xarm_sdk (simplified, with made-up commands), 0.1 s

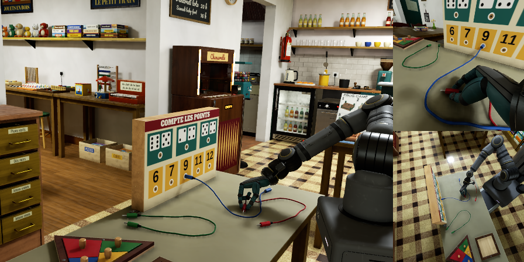R 386 -132 13, 15 62 -77, 97 -23 0, 1, tips 12 28 104, 17 48 106, 6 37 55. Base. Camera 344 946 457, 18 -96 -19, -98 -20 4
arm.set_servo_cartesian([385.5, -132.2, 12.6, -179.7, -39.6, 76.3])
arm.set_gripper_position(14)
arm.move_thumb(12.4, 28.3, 104.4)
arm.move_index(16.7, 47.7, 106.0)
arm.move_middle(5.7, 36.8, 55.3)
base.move(0.0, 0.0, 0.0)

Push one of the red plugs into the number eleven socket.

arm.set_servo_cartesian([385.3, -132.3, 13.5, -179.7, -39.6, 76.3])
arm.set_gripper_position(0)
arm.move_thumb(15.3, 42.3, 99.5)
arm.move_index(16.3, 33.4, 100.0)
arm.move_middle(5.7, 37.3, 53.6)
base.move(-0.1, -0.1, 0.0)
